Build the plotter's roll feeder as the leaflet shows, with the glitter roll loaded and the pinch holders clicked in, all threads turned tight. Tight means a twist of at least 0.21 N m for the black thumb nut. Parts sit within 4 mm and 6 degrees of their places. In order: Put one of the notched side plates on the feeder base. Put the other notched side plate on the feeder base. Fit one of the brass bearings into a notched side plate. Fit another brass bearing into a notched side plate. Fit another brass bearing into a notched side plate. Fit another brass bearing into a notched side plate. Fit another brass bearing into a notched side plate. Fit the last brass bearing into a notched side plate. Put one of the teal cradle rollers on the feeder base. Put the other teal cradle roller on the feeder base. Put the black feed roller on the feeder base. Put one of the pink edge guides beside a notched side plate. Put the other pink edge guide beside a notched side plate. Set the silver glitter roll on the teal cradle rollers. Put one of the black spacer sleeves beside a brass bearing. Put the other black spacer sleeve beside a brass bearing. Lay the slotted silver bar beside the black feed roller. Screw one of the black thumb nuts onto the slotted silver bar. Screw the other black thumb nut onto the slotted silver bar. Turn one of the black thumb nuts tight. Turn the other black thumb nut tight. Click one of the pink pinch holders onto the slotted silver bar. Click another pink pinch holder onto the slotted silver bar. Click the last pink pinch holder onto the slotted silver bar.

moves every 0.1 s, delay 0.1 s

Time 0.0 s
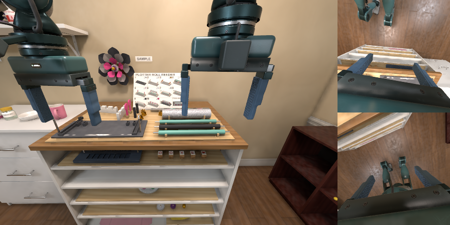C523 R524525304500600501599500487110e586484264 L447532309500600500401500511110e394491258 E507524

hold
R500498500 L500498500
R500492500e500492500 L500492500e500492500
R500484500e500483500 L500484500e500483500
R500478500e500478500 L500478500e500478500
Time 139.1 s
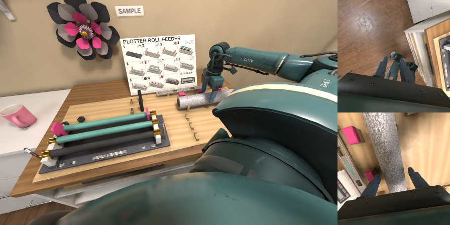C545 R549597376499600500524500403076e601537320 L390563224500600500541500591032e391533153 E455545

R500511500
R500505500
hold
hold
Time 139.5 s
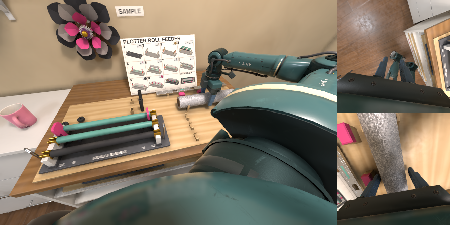C545 R549601376499600500524500403076e600537321 L390563224500600500541500591032e391533153 E455545

R500500500500500500460
R500500500500500500460
R500500500500500500460
R500500500500500500460
R500500500500500500490
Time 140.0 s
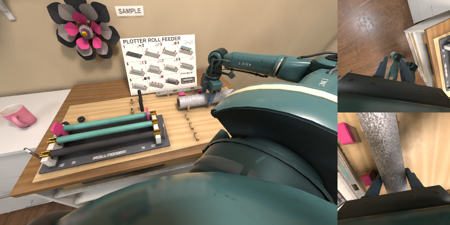C545 R549601376499600500524500403060e600537321 L390563224500600500541500591032e391533153 E455545

R500500500500500500490
R500500500500500500490
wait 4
R500494500
R500486499
R499473499
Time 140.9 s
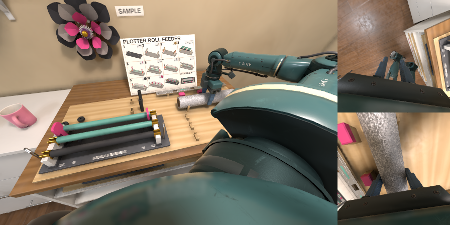C545 R549601376499600500524500403060e600537320 L390563224500600500541500591032e391533153 E455545

R497462499
R492456497
R484455493
R473460487
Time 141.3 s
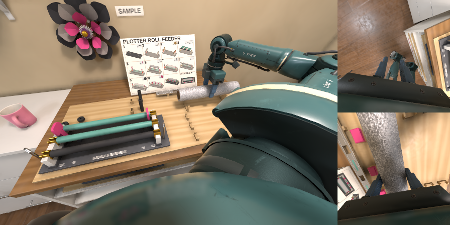C545 R548587375499600500524501403060e600537320 L390563224500600500541500591032e391533153 E455545

R465468484
R458480481
R456490480
R455496479
